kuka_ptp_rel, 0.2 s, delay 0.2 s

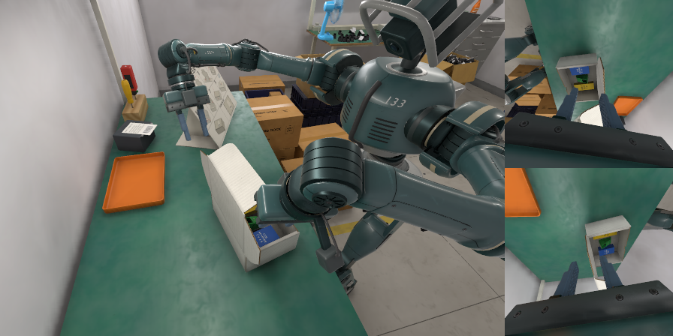R joints 100 37 -85 63 -61 90 -60, 571 -182 243, -1 50 -87, -100 0 2, 40. L joints 102 39 -83 72 -65 94 -73, 542 178 262, -2 -41 -91, 94 -32 12, 40. Torso joints 332. Base. Camera 721 394 632, -38 -65 -66, -88 48 3

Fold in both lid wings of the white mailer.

L: PTP_REL {A1 -1.25, A2 -1.38, A3 -0.27, A4 -5.59, A5 0.65, A6 0.08, A7 1.16}
